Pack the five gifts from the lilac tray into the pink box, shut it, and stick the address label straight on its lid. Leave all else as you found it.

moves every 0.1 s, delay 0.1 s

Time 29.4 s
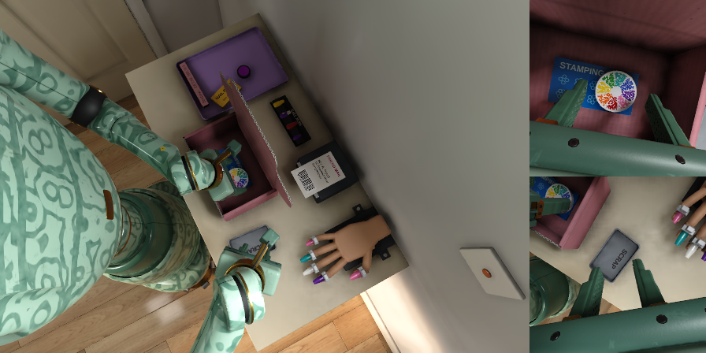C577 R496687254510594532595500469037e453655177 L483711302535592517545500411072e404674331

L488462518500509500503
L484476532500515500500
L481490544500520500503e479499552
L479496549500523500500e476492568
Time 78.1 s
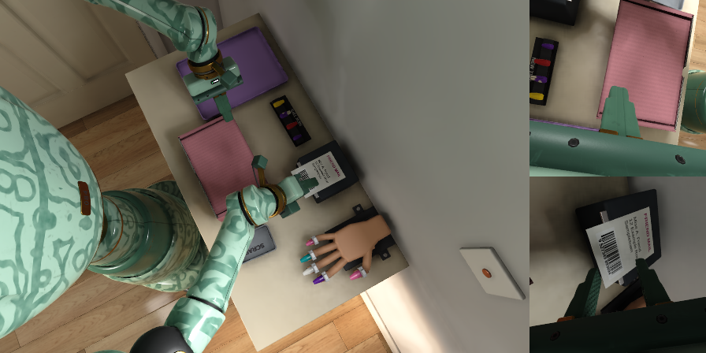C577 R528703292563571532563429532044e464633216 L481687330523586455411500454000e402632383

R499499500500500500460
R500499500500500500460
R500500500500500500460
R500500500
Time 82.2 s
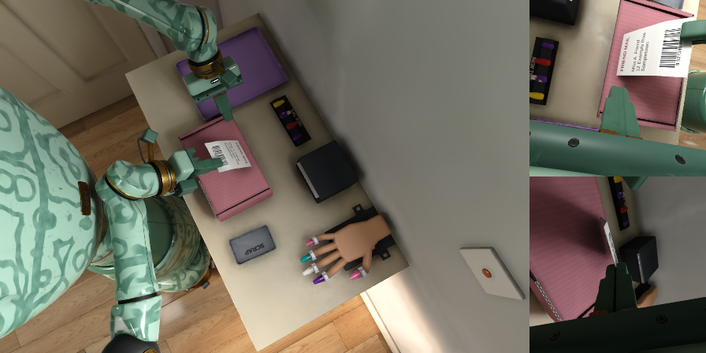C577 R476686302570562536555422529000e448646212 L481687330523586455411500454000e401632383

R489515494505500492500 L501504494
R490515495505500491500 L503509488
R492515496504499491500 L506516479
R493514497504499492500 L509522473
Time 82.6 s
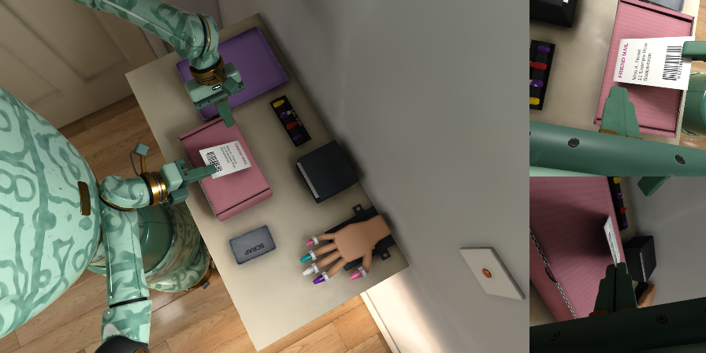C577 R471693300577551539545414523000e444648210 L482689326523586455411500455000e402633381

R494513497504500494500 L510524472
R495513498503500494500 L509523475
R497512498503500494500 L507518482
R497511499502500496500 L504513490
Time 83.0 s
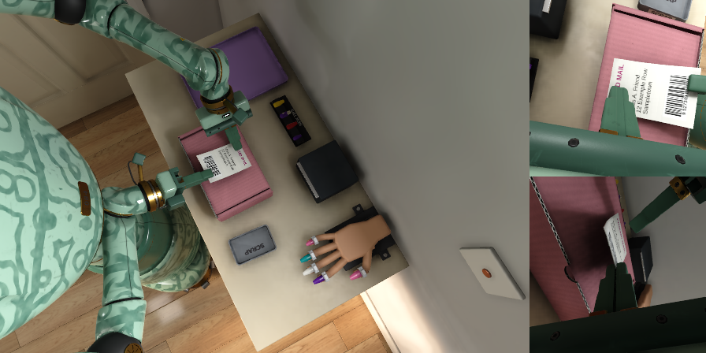C577 R470699299581541542536409519000e440650210 L486699315523586455411500455000e408639371

R498506499501500498500 L502510495
L501509498
L500506500
R500500500
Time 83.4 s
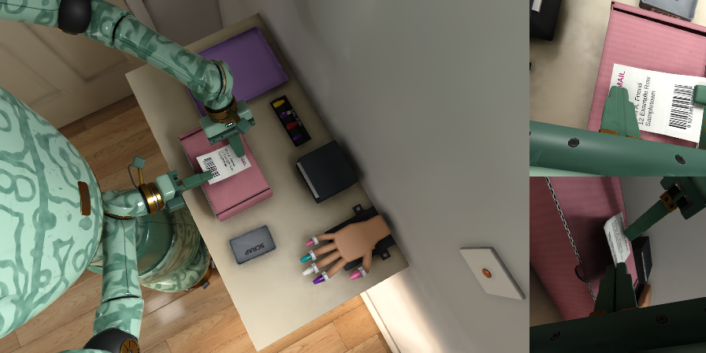C577 R469701299582538543533407517000e438651211 L487704313523586455411500455000e409641367

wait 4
L500501500
hold
L500502500
hold
hold
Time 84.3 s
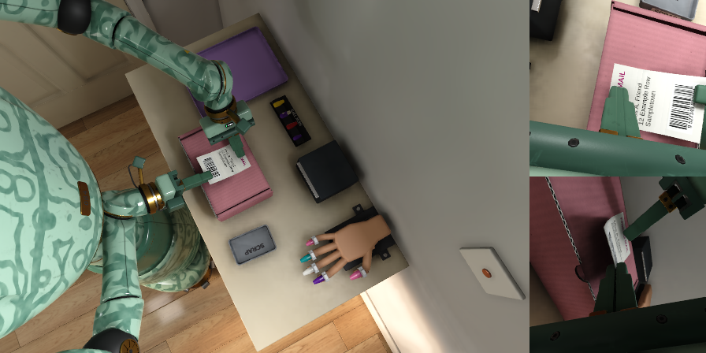C577 R469701299582538542534407517000e438650212 L487704313523586455411500454000e409641367

hold
R500497500500500500515e504498501
R499495500 L500502500501500501500
R494495497
R489496493
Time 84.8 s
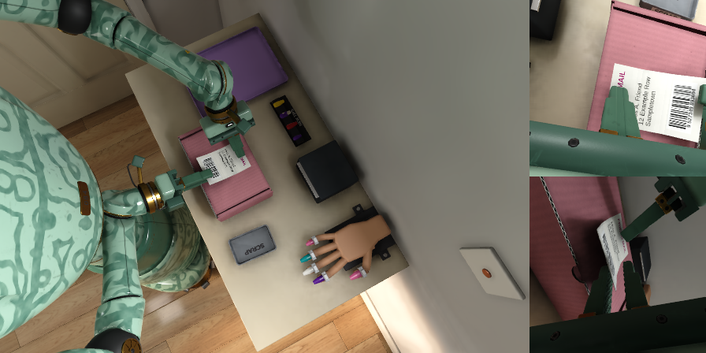C577 R469700299582538543534407517015e439650212 L487704313522587455411500455000e409641367

R488495491
R491495490500499500500
R497496487498497503500
R504497485496494506500
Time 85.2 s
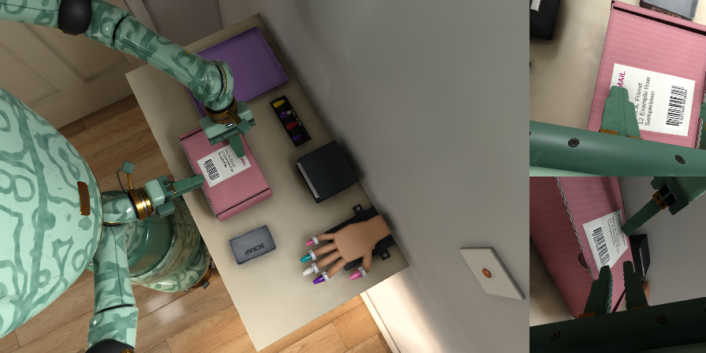C577 R464698295582539543534408518015e438651207 L487704313522587455411500454000e410641367

R512497480494491509500
R516495475492489511500e536475466
R518494472492488512500e538468465 L497498498
R517494472492489512504e534465467 L494495497
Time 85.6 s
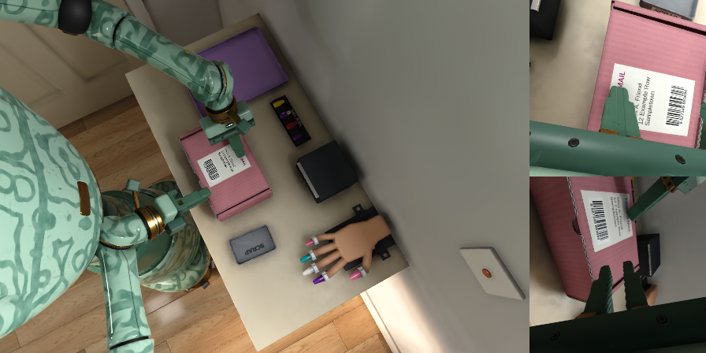C577 R469696286569553549543416532015e448644195 L487704313522587455411500454000e410641367

R514494475495494513500e526469474 L489496494
R510495480497500514505 L486500493
R508495484499505515500 L489504495
R507495487501508516506 L496506498
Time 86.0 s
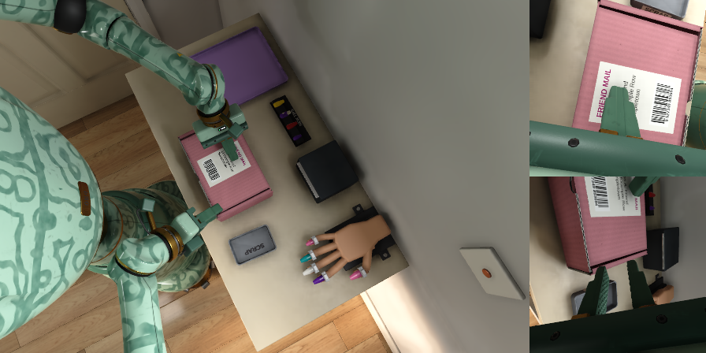C577 R474694276554569549556428540024e459631184 L482703311522587456411500454000e407642368

R506495488502509517500
R506494489502509516505 L499502500
R506495489501509516500 L497498498
R506494489501509516506 L493495497
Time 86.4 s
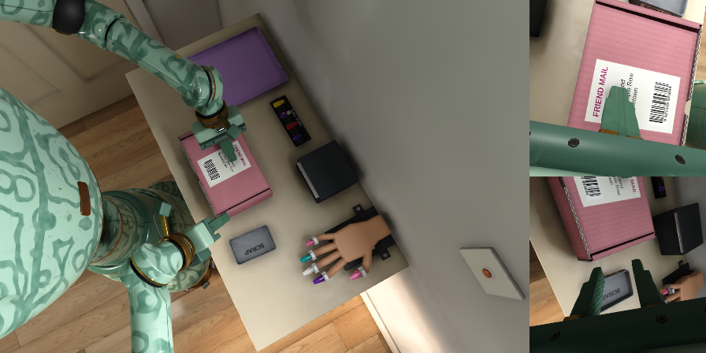C577 R477691271542579545576443529035e462625179 L482704311523587456411500454000e406642368

R505494489501509516500 L489496494
R505494488501509516506e509481492 L486500492
R505494489501509516500 L490504495
R506494489502509517505 L496506499
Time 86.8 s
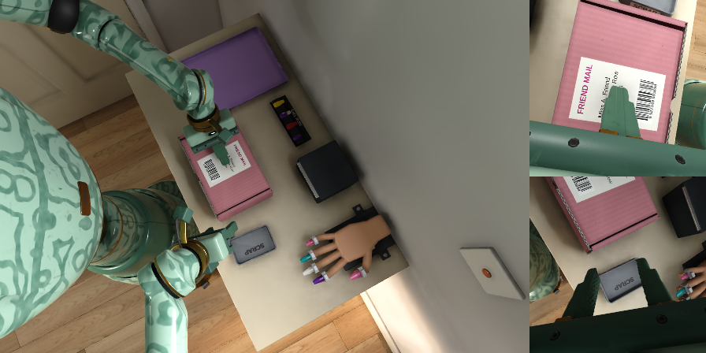C577 R479689266528586542591462517047e465619175 L477703308522587456411500454000e403642368

R505494489502509517500
R505493489501509516506
R505493490501508515500 L497498498
R504494491501508514500 L494495497
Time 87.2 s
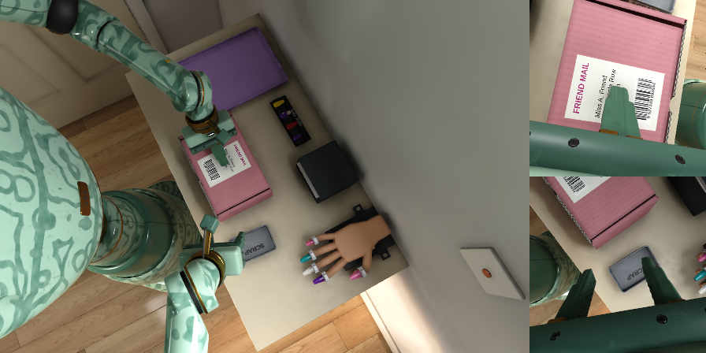C577 R481686261512590542599485503058e467611172 L476704308522587455411500454000e403643368

R502495493501506511500 L489495494
R502497495501504508500 L486499493
R501498497500502504500 L490504495
L496506498
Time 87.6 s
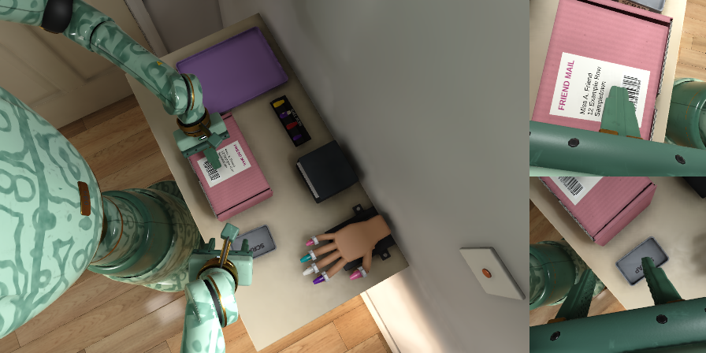C577 R482684259502590543600500495058e468607170 L472704306522587456411500454000e400643369

L500504499
hold
L497498498
L493495496
L489495494
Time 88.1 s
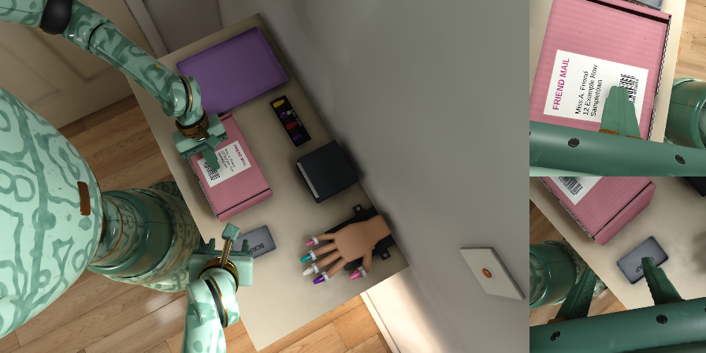C577 R482684259502591542600500495058e468607170 L471704305522587456411500454000e399643369

L486500493
L490504495
L497506498
L500504500
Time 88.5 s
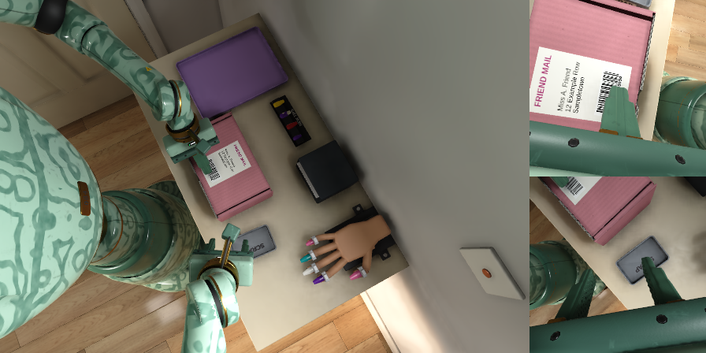C577 R482684258502591542600500495058e468607170 L467704303522587456411500454000e396644369

L500500500
L499494501
L499485502500500500510
L497474506500498500507
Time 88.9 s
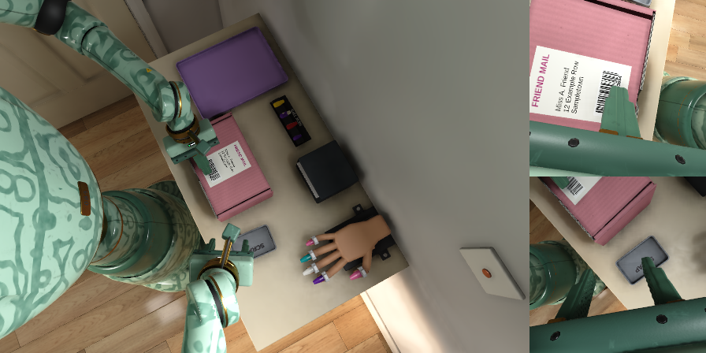C577 R482684258502591542600500495058e468607170 L466704303522587456411500454000e396644369

L494467511501496501521
L489468518503491502500
L486473524504486503528e484490517
L484474529504484503500
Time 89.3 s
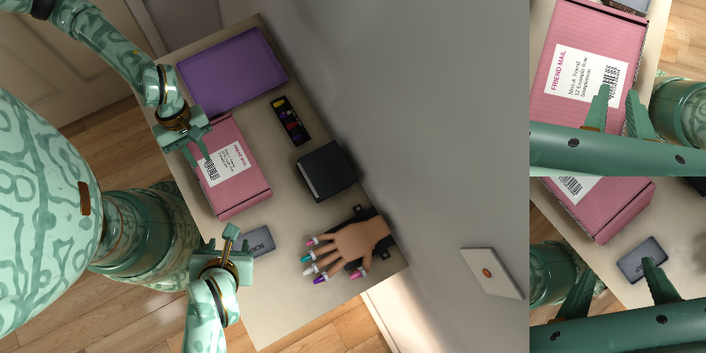C577 R482684259502591542600500495058e468607170 L464692307524588459414500448021e394640375

L482473532504483504515
L482474531504484504500
L484477528504485503506
L487482522503488503500
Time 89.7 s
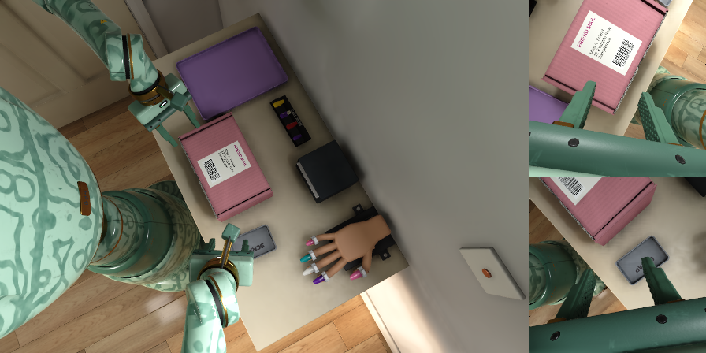C577 R482684259502591542600500495058e468607170 L457681320529591470429499430054e387633384

L491488516502492502500
L495494509
L498498503501499501500
hold
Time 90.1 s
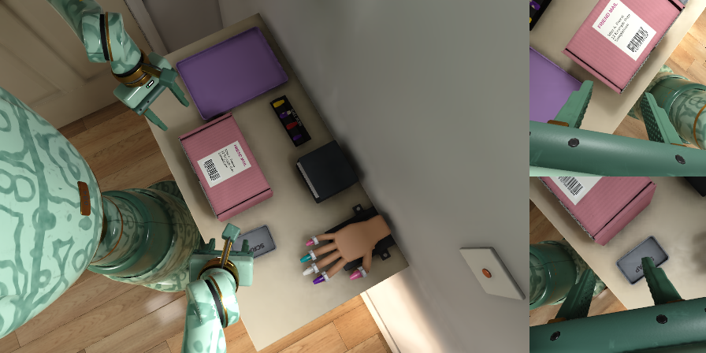C577 R482684259502591542600500495058e468607170 L452675327530593477438500421060e383628389

L500500499500500500500
hold
hold
hold
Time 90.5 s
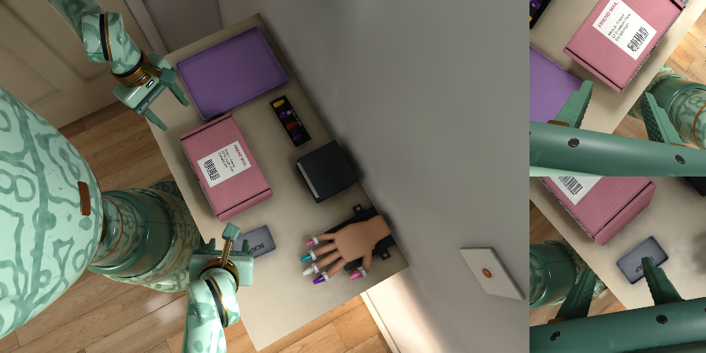C577 R482684259502591542600500495058e468607170 L452675327529593477439500421060e384628389

hold
hold
hold
hold
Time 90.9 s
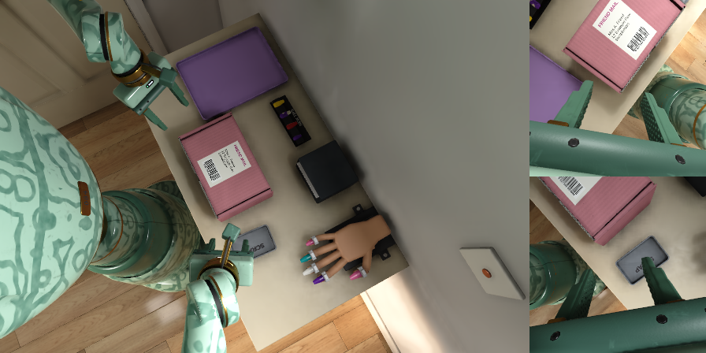C577 R482684259502591542600500495058e468607170 L452675327529593477439500421060e384628389

hold
hold
hold
hold
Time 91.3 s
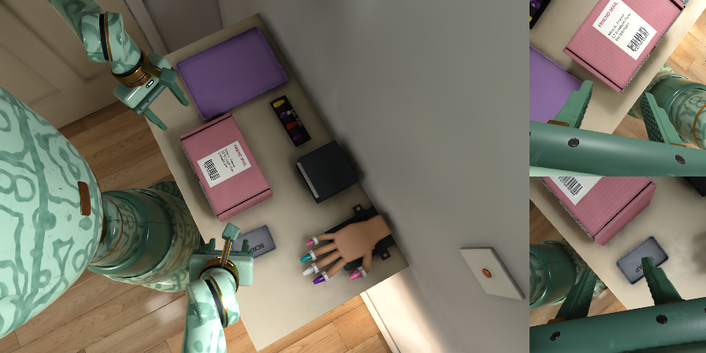C577 R482684259502591542600500495058e468607170 L452675327529593477439500421060e384628389

done
